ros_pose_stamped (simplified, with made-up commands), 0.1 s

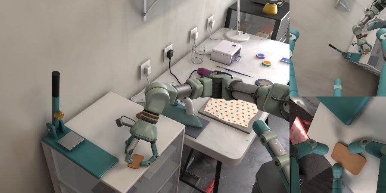R 502 -338 12, 41 46 -79, -53 -58 -62, 41, tips 0 -27 132, 26 13 133, -27 14 133. L 366 71 432, 12 -99 -7, -91 -8 -42, 142, tips 0 82 147, 71 -41 147, -71 -41 147. Camera 583 337 792, -14 -79 -59, -99 16 1
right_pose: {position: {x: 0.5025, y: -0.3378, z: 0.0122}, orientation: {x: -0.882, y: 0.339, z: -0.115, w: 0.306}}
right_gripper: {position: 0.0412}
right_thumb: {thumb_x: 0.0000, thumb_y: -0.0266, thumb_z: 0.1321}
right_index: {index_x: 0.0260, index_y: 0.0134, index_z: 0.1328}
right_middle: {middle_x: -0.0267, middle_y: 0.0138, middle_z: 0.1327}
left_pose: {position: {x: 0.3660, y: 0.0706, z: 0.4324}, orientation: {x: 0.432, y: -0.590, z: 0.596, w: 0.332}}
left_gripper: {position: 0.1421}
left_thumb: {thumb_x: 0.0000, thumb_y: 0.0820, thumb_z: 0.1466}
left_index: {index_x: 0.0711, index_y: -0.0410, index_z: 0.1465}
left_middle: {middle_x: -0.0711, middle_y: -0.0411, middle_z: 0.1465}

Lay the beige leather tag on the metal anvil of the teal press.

right_pose: {position: {x: 0.5065, y: -0.3396, z: 0.0243}, orientation: {x: -0.882, y: 0.339, z: -0.116, w: 0.306}}
right_gripper: {position: 0.0220}
right_thumb: {thumb_x: 0.0000, thumb_y: -0.0204, thumb_z: 0.1294}
right_index: {index_x: 0.0150, index_y: 0.0085, index_z: 0.1279}
right_middle: {middle_x: -0.0157, middle_y: 0.0089, middle_z: 0.1278}
left_pose: {position: {x: 0.3656, y: 0.0707, z: 0.4325}, orientation: {x: 0.432, y: -0.590, z: 0.596, w: 0.331}}
